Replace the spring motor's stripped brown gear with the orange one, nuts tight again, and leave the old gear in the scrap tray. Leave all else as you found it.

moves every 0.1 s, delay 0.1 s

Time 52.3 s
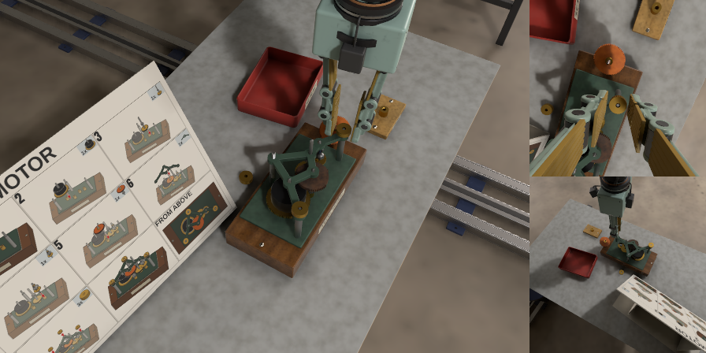C554 R532669406500600500591500459032e535500488

R500500500500543500500
R500500500500543500500
R500500500500542500500
R500499500500542500500
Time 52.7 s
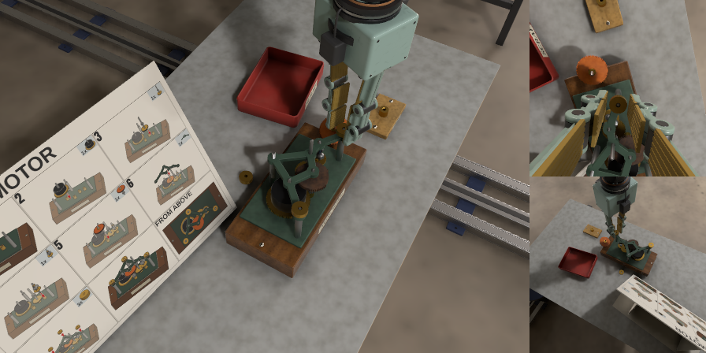C554 R532669406500600500550500413032e535500487

R500500500500542500500
R500500500500542500500
R500500500500542500500
R500500500500542500500
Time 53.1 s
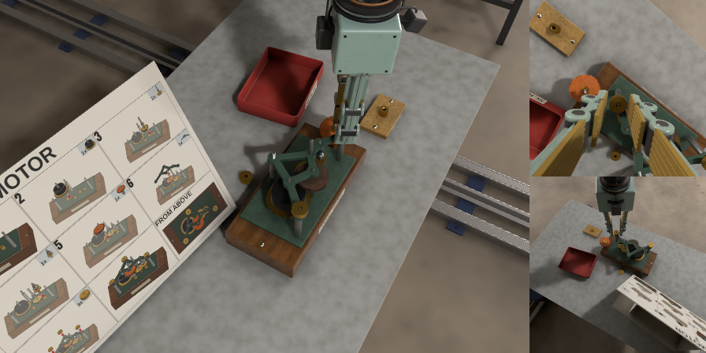C554 R532669406500600500491500400032e535500488

R501500500500542500500
R500500499500542500500
R500500500500542500500
R500500500500542500500
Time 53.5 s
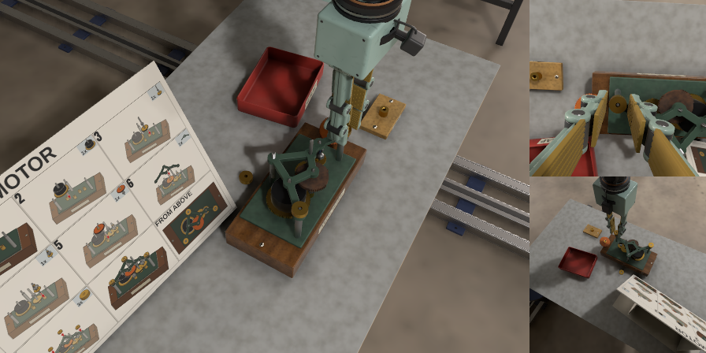C554 R532669406500600500435500424032e535500488

R500500500500542500500
R500500500500542500500
R500500500500542500500
R500500500500542500500
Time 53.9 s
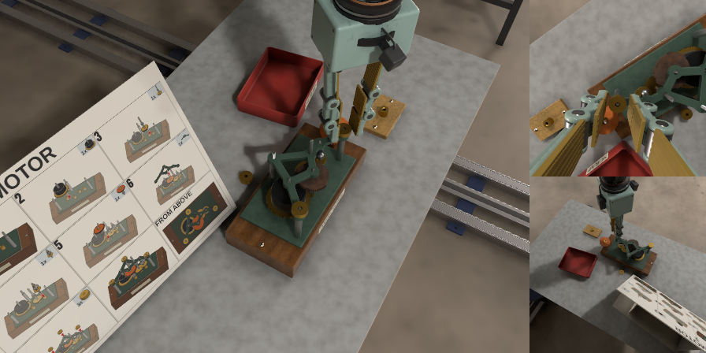C554 R532669406500600500403500476032e535500488

R500500500501542500500
R500500500501543500500
R500500500500543500500
R500500500500542500500
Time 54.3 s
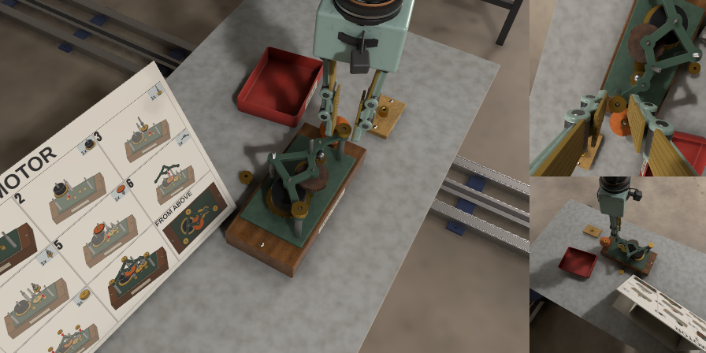C554 R532669406500600500407500537032e535500488

R500500500500542500500
R500500500500542500500
R500500500500542500500
R500499500500542500500
